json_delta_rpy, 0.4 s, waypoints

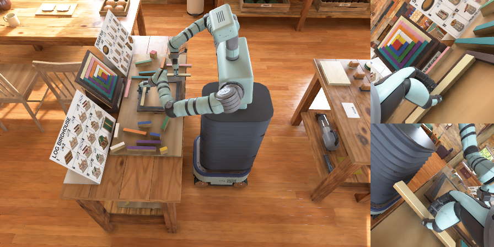R 359 -267 841, 0 0 -100, -1 100 0, 14, tips 13 24 104, 17 52 105, 4 51 106. L 563 -95 838, 17 2 -99, -99 3 -17, 14, tips 13 -25 104, 17 -52 105, 3 -52 105. Base. Camera 256 1052 2048, 2 -60 -80, -100 -3 -1

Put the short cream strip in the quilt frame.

{"right": {"position": {"x": 1.1, "y": 2.0, "z": 0.4}, "grip": 0.00, "thumb": {"thumb_x": 1.7, "thumb_y": 16.7, "thumb_z": -5.9}, "index": {"index_x": -0.3, "index_y": -9.5, "index_z": -3.5}, "middle": {"middle_x": -0.6, "middle_y": -6.5, "middle_z": -2.3}}, "left": {"position": {"x": 0.1, "y": -0.3, "z": -1.1}, "rotation": {"roll": 0.0, "pitch": 0.1, "yaw": 0.0}, "grip": 0.00, "thumb": {"thumb_x": 0.8, "thumb_y": -17.4, "thumb_z": -6.0}, "index": {"index_x": -0.5, "index_y": 10.8, "index_z": -3.9}, "middle": {"middle_x": 0.5, "middle_y": 6.2, "middle_z": -2.3}}, "base": {"forward": 0.2, "left": 0.1, "turn_left": 0.0}}
